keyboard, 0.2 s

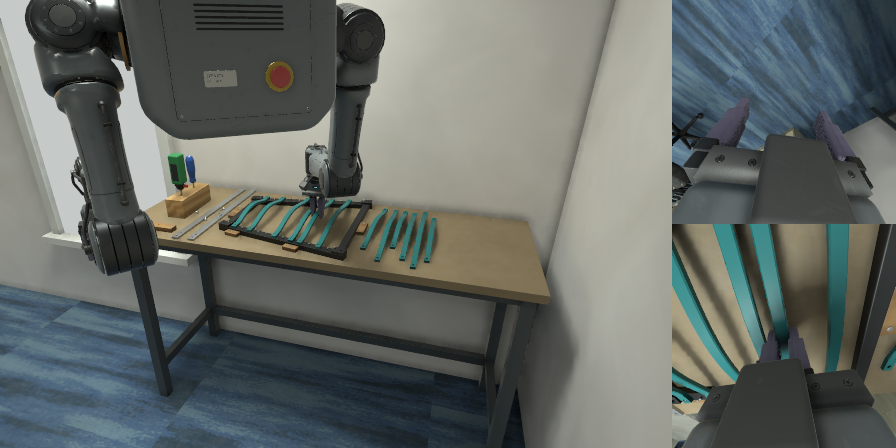R -62 597 1359, 0 100 0, 96 0 -27, 17. L -549 508 924, 0 100 0, 93 0 38, 94. Base. Camera 641, 0 42 91, 100 0 0

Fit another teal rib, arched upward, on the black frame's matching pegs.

R> z15
